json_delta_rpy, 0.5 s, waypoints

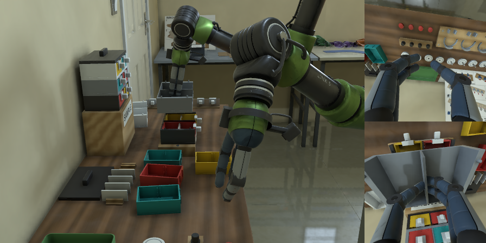R 543 -247 185, 18 10 -98, -2 99 10, 0, tips 0 -7 144, 12 8 146, -12 8 146. L 410 429 214, 25 0 -97, -2 100 -1, 21, tips 0 19 145, 12 -19 147, -12 -19 147. Base. Camera 448 1000 542, 6 -94 -35, -100 -5 -3

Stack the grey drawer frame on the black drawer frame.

{"right": {"position": {"x": 0.4, "y": -4.5, "z": -1.1}, "rotation": {"roll": 0.3, "pitch": 0.0, "yaw": 0.0}, "thumb": {"thumb_x": 0.0, "thumb_y": 27.1, "thumb_z": -17.1}, "index": {"index_x": 0.0, "index_y": -24.4, "index_z": -14.5}, "middle": {"middle_x": 0.0, "middle_y": -24.6, "middle_z": -13.5}}, "left": {"position": {"x": 0.3, "y": -4.7, "z": 1.9}, "rotation": {"roll": 0.3, "pitch": 0.0, "yaw": 0.0}, "thumb": {"thumb_x": 0.0, "thumb_y": -0.3, "thumb_z": 0.0}, "index": {"index_x": 0.0, "index_y": 0.0, "index_z": 0.1}, "middle": {"middle_x": 0.0, "middle_y": 0.0, "middle_z": 0.1}}, "base": {"forward": -1.1, "left": 12.7, "turn_left": 0.0}}
